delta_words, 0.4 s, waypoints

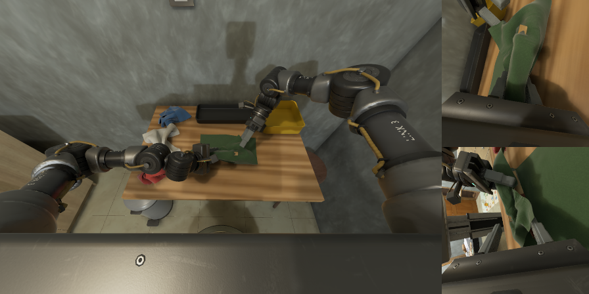R 88 508 376, -52 61 -60, 1 71 71, 60. L -24 547 346, 51 61 60, -1 70 -71, 33. Base. Head 0 55. Camera 601, 0 82 57, 100 0 0

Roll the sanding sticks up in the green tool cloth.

R right 6 up 6 away 5 tipaway 0 L up 1 tipaway 0 close 5 B500500500
